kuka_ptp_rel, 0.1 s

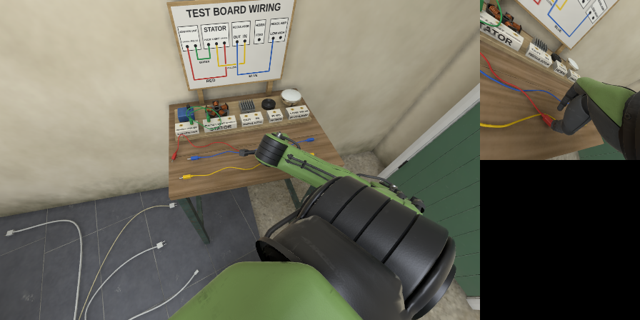R joints -14 47 130 -102 70, 362 -416 49, -5 -20 -98, 57 -81 14, 13, tips 15 27 125, 15 67 126, 7 43 75, -10 40 66. Torso joints 637. Base. Camera 107 -46 613, 46 -37 -81, -63 -78 0

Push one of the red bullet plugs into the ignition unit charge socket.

GRIP(13.1)
